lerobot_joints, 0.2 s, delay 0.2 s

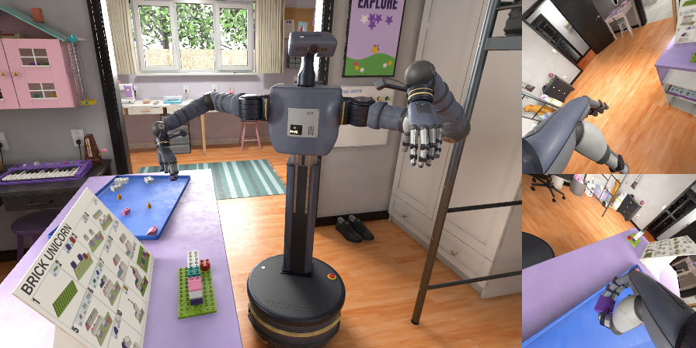R joints 91 132 -109 103 124 -63 -84, 179 -565 103, -1 -1 -100, 77 64 -1, 26, tips 15 26 124, 23 67 125, 6 67 125, -10 42 56, -22 42 51. L joints 80 61 -46 110 71 -98 40, 525 309 373, 0 0 -100, -100 0 0, 96, tips 15 12 123, 21 -106 124, 4 -106 125, -13 -107 122, -28 -104 102. Torso joints 705. Base. Camera 1354 74 614, -91 -18 -36, -20 98 0
{"right_j1.pos": 90.7, "right_j2.pos": 132.3, "right_j3.pos": -109.1, "right_j4.pos": 102.6, "right_j5.pos": 123.6, "right_j6.pos": -63.1, "right_j7.pos": -84.1, "right_grip.pos": 27, "right_thumb_x.pos": 15.2, "right_thumb_y.pos": 25.8, "right_thumb_z.pos": 124.3, "right_index_x.pos": 23.1, "right_index_y.pos": 66.8, "right_index_z.pos": 125.1, "right_middle_x.pos": 6.0, "right_middle_y.pos": 66.6, "right_middle_z.pos": 125.2, "right_ring_x.pos": -10.4, "right_ring_y.pos": 41.9, "right_ring_z.pos": 55.8, "right_little_x.pos": -22.0, "right_little_y.pos": 41.7, "right_little_z.pos": 50.9, "left_j1.pos": 80.2, "left_j2.pos": 60.7, "left_j3.pos": -46.2, "left_j4.pos": 110.2, "left_j5.pos": 70.6, "left_j6.pos": -97.9, "left_j7.pos": 39.7, "left_grip.pos": 100, "left_thumb_x.pos": 15.1, "left_thumb_y.pos": 12.0, "left_thumb_z.pos": 123.1, "left_index_x.pos": 21.1, "left_index_y.pos": -105.7, "left_index_z.pos": 124.2, "left_middle_x.pos": 4.0, "left_middle_y.pos": -106.2, "left_middle_z.pos": 125.3, "left_ring_x.pos": -12.5, "left_ring_y.pos": -106.9, "left_ring_z.pos": 121.5, "left_little_x.pos": -28.1, "left_little_y.pos": -104.4, "left_little_z.pos": 102.2, "t1.pos": 704.9, "forward.pos": 0.0, "left.pos": 0.0, "turn_left.pos": 0.0}

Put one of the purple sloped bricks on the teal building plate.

{"right_j1.pos": 86.0, "right_j2.pos": 124.2, "right_j3.pos": -106.0, "right_j4.pos": 113.7, "right_j5.pos": 116.7, "right_j6.pos": -47.4, "right_j7.pos": -59.8, "right_grip.pos": 12, "right_thumb_x.pos": 17.3, "right_thumb_y.pos": 51.1, "right_thumb_z.pos": 115.7, "right_index_x.pos": 21.6, "right_index_y.pos": 53.3, "right_index_z.pos": 121.2, "right_middle_x.pos": 5.6, "right_middle_y.pos": 54.6, "right_middle_z.pos": 120.9, "right_ring_x.pos": -10.7, "right_ring_y.pos": 42.1, "right_ring_z.pos": 55.7, "right_little_x.pos": -21.5, "right_little_y.pos": 41.7, "right_little_z.pos": 50.8, "left_j1.pos": 80.1, "left_j2.pos": 60.8, "left_j3.pos": -46.2, "left_j4.pos": 110.2, "left_j5.pos": 70.6, "left_j6.pos": -97.8, "left_j7.pos": 39.7, "left_grip.pos": 100, "left_thumb_x.pos": 15.1, "left_thumb_y.pos": 12.0, "left_thumb_z.pos": 123.1, "left_index_x.pos": 21.1, "left_index_y.pos": -105.7, "left_index_z.pos": 124.2, "left_middle_x.pos": 4.0, "left_middle_y.pos": -106.2, "left_middle_z.pos": 125.3, "left_ring_x.pos": -12.5, "left_ring_y.pos": -106.9, "left_ring_z.pos": 121.5, "left_little_x.pos": -28.1, "left_little_y.pos": -104.4, "left_little_z.pos": 102.2, "t1.pos": 704.9, "forward.pos": 0.0, "left.pos": 0.0, "turn_left.pos": 0.0}
